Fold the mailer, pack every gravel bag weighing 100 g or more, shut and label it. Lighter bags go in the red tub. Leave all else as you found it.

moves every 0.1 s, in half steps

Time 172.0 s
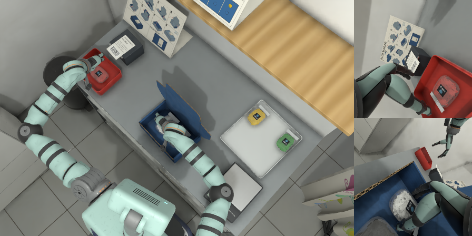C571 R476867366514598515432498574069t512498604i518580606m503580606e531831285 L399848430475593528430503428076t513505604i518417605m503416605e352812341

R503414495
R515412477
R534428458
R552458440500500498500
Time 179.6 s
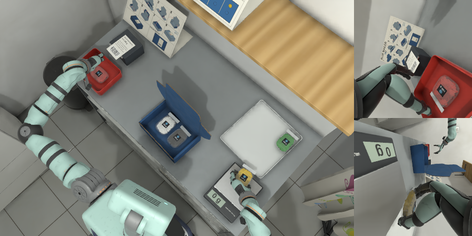C571 R555860301539580545428496569059t513506605i519576606m504578605e574831196 L399848430475593528430503428076t513505604i518417605m503416605e352812341

R495546485
R499528496
hold
hold
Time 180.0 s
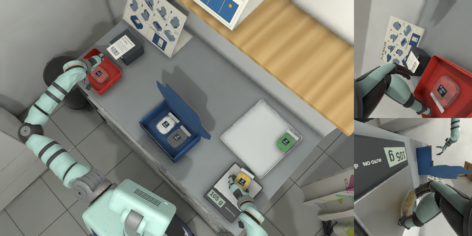C571 R554867299538581545428496569059t512506605i518576605m504578605e572834194 L399848430475593528430502428076t513505604i518417605m503416605e352812341

R500498498
Rt501514499i499490500m501496500
Rt500505500i500497500m500499500
Rt500499500i500501500m500501500
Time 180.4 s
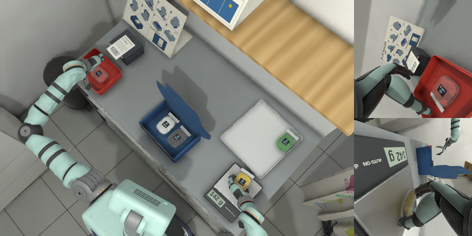C571 R554867299538581545428496569060t512505604i518576605m503579605e572834194 L399848430475593528430503428076t513505604i518417605m503416605e352812341

Rt500499500i500501500m500501500
Rt500499500i500502500m500502500
Rt500498500i500502500m500503500
Rt500493500i499505500m500506500
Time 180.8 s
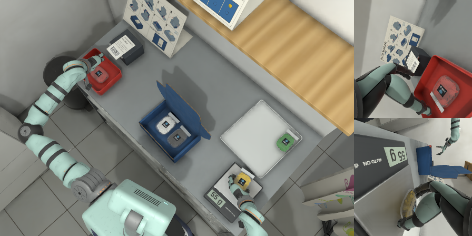C571 R555867299538581545428496569064t512503604i518579605m503581605e572834194 L399848430475593528430503428076t513505604i518417605m503416605e352812341

Rt500489500i499507500m500506500
Rt500492500m500503500
Rt500497500i500502500m501500500
R498498498498500502500m500499500
